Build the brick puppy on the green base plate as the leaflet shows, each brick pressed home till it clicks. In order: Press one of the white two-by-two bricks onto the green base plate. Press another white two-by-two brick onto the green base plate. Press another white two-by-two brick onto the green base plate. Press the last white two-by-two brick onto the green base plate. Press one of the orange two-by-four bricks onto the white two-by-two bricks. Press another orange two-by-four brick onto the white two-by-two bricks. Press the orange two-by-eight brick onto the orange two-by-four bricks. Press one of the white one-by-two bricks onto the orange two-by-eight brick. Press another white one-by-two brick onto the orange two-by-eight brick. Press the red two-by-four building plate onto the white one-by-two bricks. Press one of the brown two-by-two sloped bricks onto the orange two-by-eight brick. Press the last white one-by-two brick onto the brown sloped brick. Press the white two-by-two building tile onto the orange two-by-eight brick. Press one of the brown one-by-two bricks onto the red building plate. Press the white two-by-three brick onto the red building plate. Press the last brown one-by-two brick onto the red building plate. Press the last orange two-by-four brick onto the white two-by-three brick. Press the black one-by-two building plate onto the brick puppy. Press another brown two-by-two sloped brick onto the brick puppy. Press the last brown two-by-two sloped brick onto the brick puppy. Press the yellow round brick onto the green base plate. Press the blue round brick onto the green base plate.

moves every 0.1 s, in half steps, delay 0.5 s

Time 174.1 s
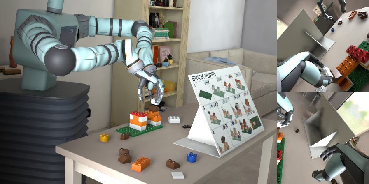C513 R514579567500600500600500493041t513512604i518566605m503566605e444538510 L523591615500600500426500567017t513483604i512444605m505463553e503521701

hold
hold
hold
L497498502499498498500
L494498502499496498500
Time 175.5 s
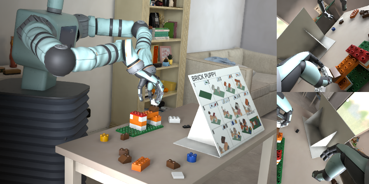C513 R514579567500600500600500493041t513512604i518566605m503566605e444538510 L523592616500600500424500565017t511482604i512444605m505463552e503521701

L497502502
L497502502
L498502501
L498504501
L498506501
L498506501
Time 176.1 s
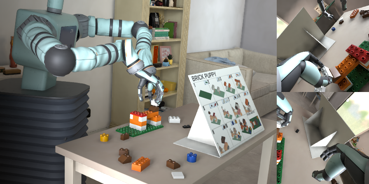C513 R514579567500600500600500493041t513512604i518566605m503566605e444538510 L523593616500600499424501565017t512483604i512444605m505463552e502522701

L500506503
L498506501
L498506501
L498506501
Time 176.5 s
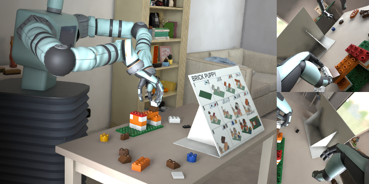C513 R514579567500600500600500493041t513512604i518566605m503566605e444538510 L523593616500600499424501565017t512482604i512444605m505463552e502523701

L498508501
L498510501
L500498500
L498498501
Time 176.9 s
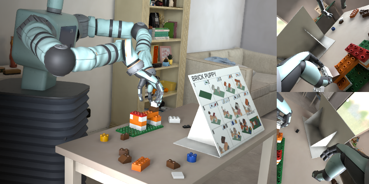C513 R514579567500600500600500493041t513512604i518566605m503566605e444538510 L523594616500600499424501565017t512482604i512444605m505463552e502524701

hold
hold
hold
hold
hold
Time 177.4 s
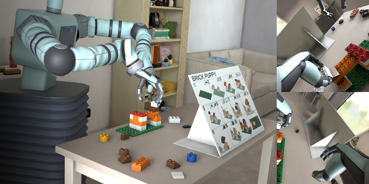C513 R514579567500600500600500493041t513512604i518566605m503566605e444538510 L523594616500600499424501565017t512483604i512444605m505463552e502524701

Rt500499500i500502500m500499500
Rt500493501i499509501m500488494
Rt500485501i497516500m501474478
Rt500480500i495519499m501474466
Rt500483498i496515498m502483465
Rm501494480
Rm500498492
Rm500499496
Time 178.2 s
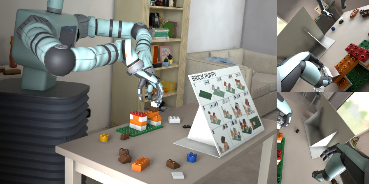C513 R514579567500600500600500493043t513511604i518569606m503564604e444538510 L523594616500600499424501565017t512483604i512444605m505463552e502524701

Rt501501500i500499500 Lt502484496i503515496
R502500489t501506501i500494500 L497498502t500493499i501507499
R507504471500498500500t501510499i500488493 L498496501t500501500i500499500
R515508448t500512495i500489491 L497494500
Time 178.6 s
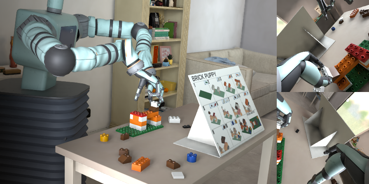C513 R514579567500600500600500493059t512491604i513588604m505538567e444538510 L523594616500600499424501565017t512483604i512444605m505463552e502524701

R520514427500496500500t500513488i500489486 Lt500502500i500499500
R526520408500494500500t499511488i500492491 L498484501t500502500i500498500
R530524393500494500500i500497495 L500466503t500504500i500497500
R531528388499492498500i500498499 L501456522t501507500i500492500m500501504
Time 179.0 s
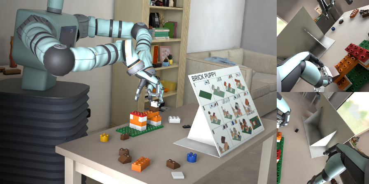C513 R515579565500600500600500493054t513493604i513583606m505537563e443538510 L523594616500600499424501565017t512482604i513443606m505463552e502524702

R531530388499492498500t500500499i500499500 L504456548503500500500t501504500m500501505
R532532389499492498500t501504501i501493499m500500498 L506474571t501501500i500494500
R532536392499492498500t500502500i500499500m500500499 L509502589m500500505
R530540396499492498500t500505499i500495499m500500499 L510520584m500500505
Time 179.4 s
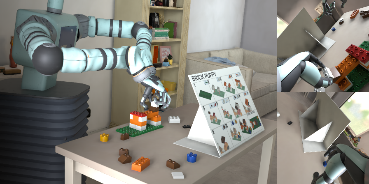C513 R520583547499600500600501497031t513508593i513568592m505537563e436537506 L523592616500600499424501565021t512485604i512441605m505463552e502523702

R528540404499492498500t500500499i500503500m500500501 L506530564m500500505
R526538418499494498500 L503530542
R520534435497496500500 L501524526
R512526455 L500514514
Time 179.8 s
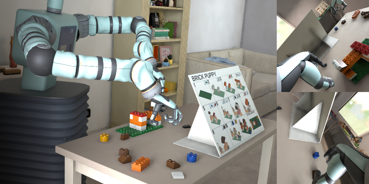C513 R528591521500600501600500504027t513511592i513565591m505537562e433538505 L524585627500600500424501565028t513490604i512434605m505464557e500516711

R508520473498498501500 L500504507
R505508487 Le503494493
hold
hold
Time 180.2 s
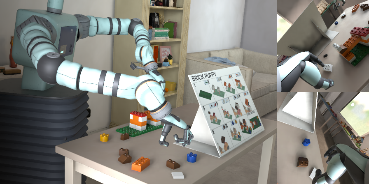C513 R534600500500600501600500509026t513513591i513566591m505537562e439544509 L526592640500600500424500565028t513489604i512433605m505464562e496519723

hold
hold
R498496504
hold
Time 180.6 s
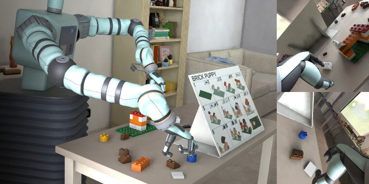C513 R536604494500600500600500510027t513512591i513567591m505537563e445547514 L526593641500600500424500565028t513489604i512433605m505464562e496520724

R498494504
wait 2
R497512502
R496530501
R496544501502500499500
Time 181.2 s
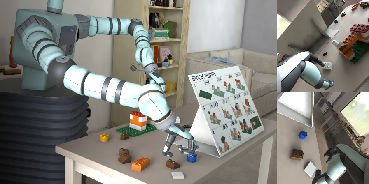C513 R536604494500600500600500510027t513512591i513567591m505537563e445547514 L526593641500600500424500565028t513489604i512433605m505464562e496519724

R497550502
R498542504
R498528504
R498516504
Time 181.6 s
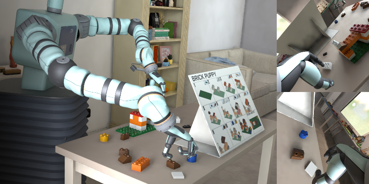C513 R536607494500600500600500510027t513512591i513567591m505537563e446548514 L526593641500600500424500565028t513489604i512433605m505464562e496519724

R497508502
R497504502
R497502502
hold
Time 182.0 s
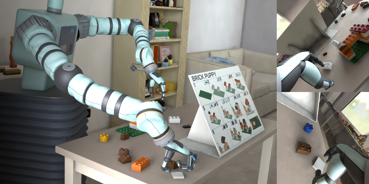C513 R535617494500600501600500510027t513512591i513567591m505537563e449553519 L526593641500600500424500565028t513489604i512433605m505464562e496519724

Ri499500501
hold
hold
Rt501506500i500495501
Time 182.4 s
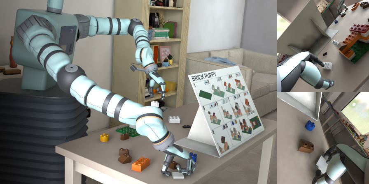C513 R535619494500600501600500510027t513512591i514567591m505537563e451554521 L526593641500600500424500565028t513489604i512433605m505464562e496519724

Rt502512500i501489501
Rt501507500i500497500
Rt500506498i501494498m500500498
Rt500508497i501491496m500500497
Rt501509497i502489496
Rt501510497i502489497m500500497
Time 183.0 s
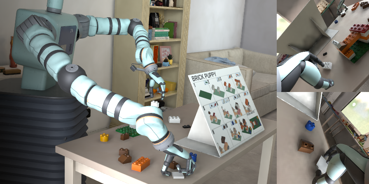C513 R536619494500600500600499510024t513514591i513565591m505537563e451554522 L526593641500600500424500565028t513489604i512433605m505464562e496519724

Rt501511497i502488497
Rm500500497
Rt501512496
R497500502
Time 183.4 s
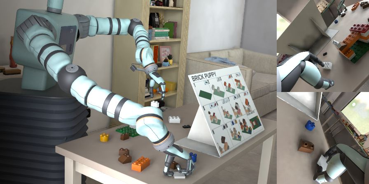C513 R536620494500600501600500510016t514520590i514561590m505537561e451554522 L526593641500600500424500565028t513489604i512433605m505464562e496519724

Ri502487496m500500497
hold
R497496502
R497486502m501501498
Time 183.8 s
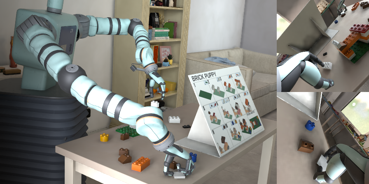C513 R536620494500600501600500510015t514520590i514560591m505537558e451554522 L526593641500600500424500565028t513489604i512433605m505464562e496519724

R495478503
R495474503
R495470503499496498500
R495460503499492498500
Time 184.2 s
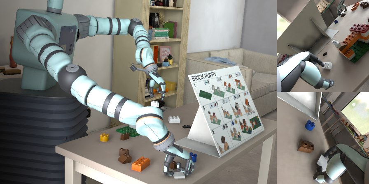C513 R536620494500600501600500510015t514520590i514560591m505537555e452554522 L526593641500600500424500565028t513489604i512433605m505464562e496519724

R493448515500484500500
R492432530500474500500
R488424550500462500500
R483424573501452502500e487472482
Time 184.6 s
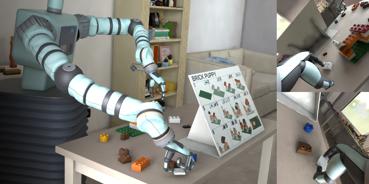C513 R536616494500600500599500510016t514520591i515560591m506538553e449553519 L526593641500600500424500565028t513489604i512433605m505464562e496519724

R480432590501446502500
R477444599500442500500
R476454605502442499500
R477460607501442502500
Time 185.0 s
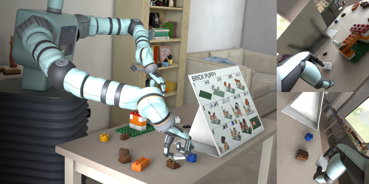C513 R535604498501600500597500526016t514520591i515560591m506538553e445549515 L526593641500600500424500565028t513489604i512433605m505464562e496519724

R476468609501442502500
R476474612501442502500
R474478613501442502500
R474482613503442500500
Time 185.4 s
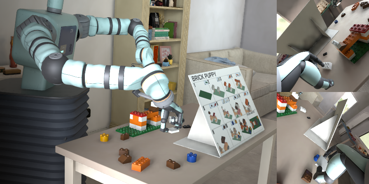C513 R530591518501600499578500563016t514520591i515560591m506538553e442544511 L526593641500600500424500565028t513489604i512433605m505464562e496519724

R477488614503442500500
R476494615501442502500
R474498613501442502500
R475502610500442500500
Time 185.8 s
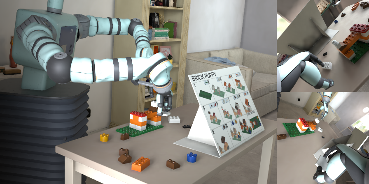C513 R525585542500600499544501590016t514520591i515560591m506538553e445544512 L526593641500600500424500565028t513489604i512433605m505464562e496519724

R476508609500442500500
R477514607501440502500
R478522601501442502500
R478532591500446500500
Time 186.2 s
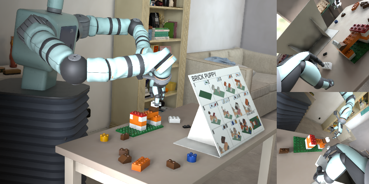C513 R520584567500600499501501600016t514520591i515560591m506538553e454546519 L526593641500600500424500565028t513489604i512433605m505464562e496519724

R482540571500452500500
R488544550502460499500
R491542529502472499500
R494534512499484498500
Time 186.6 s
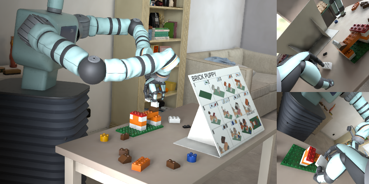C513 R516587591500600500456500590016t514520591i515560591m506538553e465548533 L526593641500600500424500565028t513489604i512433605m505464562e496519724

R497522502
hold
hold
hold
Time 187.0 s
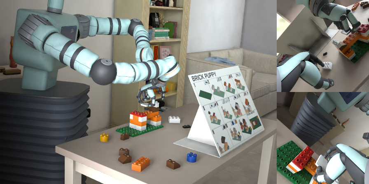C513 R513597605500600500428500570016t514520591i515560591m506538553e472552549 L526593641500600500424500565028t513489604i512433605m505464562e496519724

hold
hold
R498498497
hold
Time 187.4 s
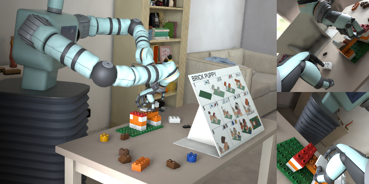C513 R512601606500600499425501566016t514520591i515560591m506538553e473554552 L526593641500600500424500565028t513489604i512433605m505464562e496519724

R498498497
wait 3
R502496499501500502500
R503498498501502504500
R500502497
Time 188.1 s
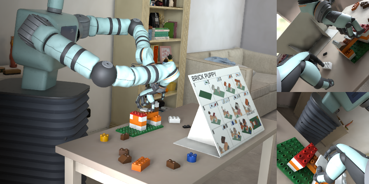C513 R512601605500600499425501567016t514520591i515560591m506538553e472554552 L526593641500600500424500565028t513489604i512433605m505464562e496519724

R499502498
R497504500
R497506500
R497506500
R497508500
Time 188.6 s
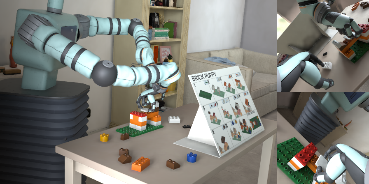C513 R513602605498600500426499567016t514520591i515560591m506538553e473554553 L526593641500600500424500565028t513489604i512433605m505464562e496519724

R497512500t501513496i502487495
R497510500
R497512500
R499514498
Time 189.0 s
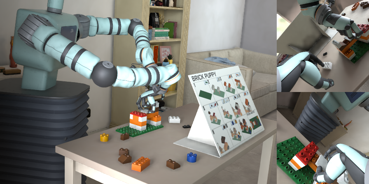C513 R513603605498600500426499567016t514520590i515560591m506538553e473554553 L526593641500600500424500565028t513489604i512433605m505464562e496519724

R499496498
hold
hold
hold
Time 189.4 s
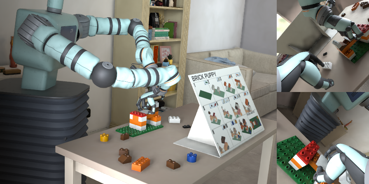C513 R513604605498600500426499567015t515520589i515558590m506538553e472555554 L526593641500600500424500565028t513489604i512433605m505464562e496519724

hold
R497500500
R497498500t500507498i500493498
R497496500t500500499i500499500
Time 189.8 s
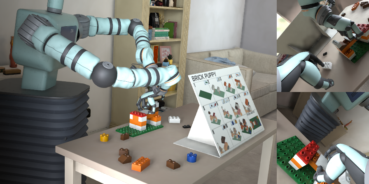C513 R513604605498600499426499567015t515521590i515559591m506538553e473555554 L526593641500600500424500565028t513489604i512433605m505464562e496519724

R497494500t500499500i500501500
Rt500498500i501501500
Rt499498500i500502500
R497494500t500497500
R497486500t498493501i499506500m500499503
R497472500t499493500i499505500m500499506
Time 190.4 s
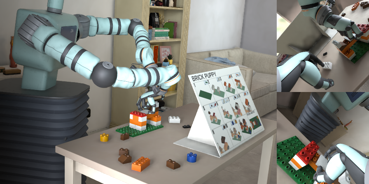C513 R513604605498600499426499567016t515520590i514559591m506538553e473555554 L526593641500600500424500565028t513489604i512433605m505464562e496519724

R497464500502500499500t499495500i499504500m499498506
R497464502502500496500m499500505
R497474502m499500504
hold
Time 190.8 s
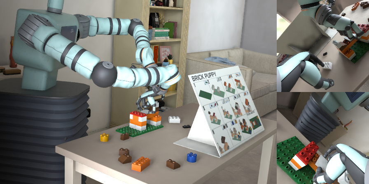C513 R513603605498600499426499567020t514517590i515562591m506538553e473555553 L526593641500600500424500565028t513489604i512433605m505464562e496519724

R497496500
hold
hold
Rt503502501i499503501m500500501
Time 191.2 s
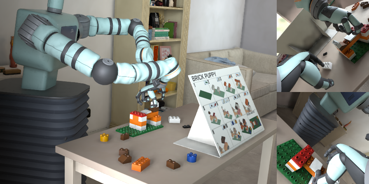C513 R513596605500600500426500567027t513512590i514567591m505536560e473552551 L526593641500600500424500565028t513489604i512433605m505464562e496519724

Rt522513504i500516505m500502515
Rt540531498i502534503m498523538
Rt543548486i505545492m498567538
Rt525557473i507536489m499585515
Rt498552470i507518490m501574487
Rt489533480i505507494
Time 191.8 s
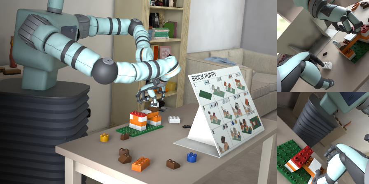C513 R513596605500600500426500567027t515512591i513568592m505536562e473551551 L526593641500600500424500565028t513489604i512433605m505464562e496519724

Rt490514491i502500499m500512489
Rt495497504i497487510m499484510
Rt493482511i493460520m499440516
Rt484470511i494435517m501415490
